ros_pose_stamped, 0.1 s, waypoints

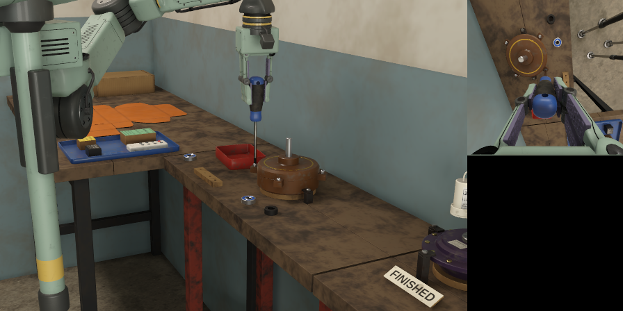R 628 -157 1019, 3 2 -100, -85 52 -1, 31. Base. Camera -400 -1068 1282, 69 66 -28, 69 -72 0
pose: {position: {x: 0.6282, y: -0.1574, z: 1.0189}, orientation: {x: -0.490, y: 0.871, z: 0.003, w: 0.016}}
gripper: {position: 0.0306}
base: {forward: 0.0000, left: 0.0000, turn_left: 0.000}

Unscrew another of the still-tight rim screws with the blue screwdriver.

pose: {position: {x: 0.6297, y: -0.1574, z: 1.0179}, orientation: {x: -0.831, y: 0.555, z: 0.010, w: 0.012}}
gripper: {position: 0.0216}
base: {forward: 0.0001, left: -0.0001, turn_left: 0.000}
